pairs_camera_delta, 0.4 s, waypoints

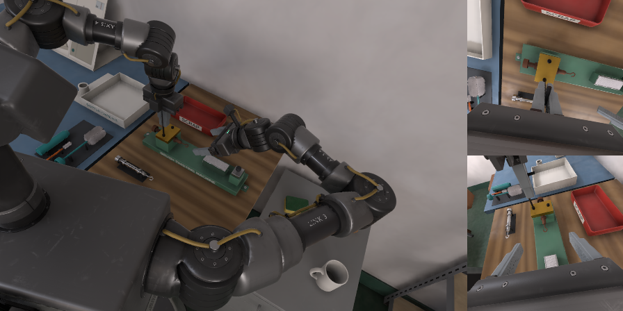R -86 -44 886, -77 5 64, 47 -63 61, 92. L -219 -108 894, -15 63 77, 87 45 -19, 5. Base. Camera 790, 16 -63 -76

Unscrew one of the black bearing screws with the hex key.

R: position x=+0 y=+1 z=-1 rotation rx=+0.1 ry=-0.5 rz=+0.3 | L: position x=+3 y=-2 z=-6 rotation rx=-4.1 ry=+16.9 rz=+20.7 grip=-4 | base forward=+0 left=+0 turn_left=+0.1
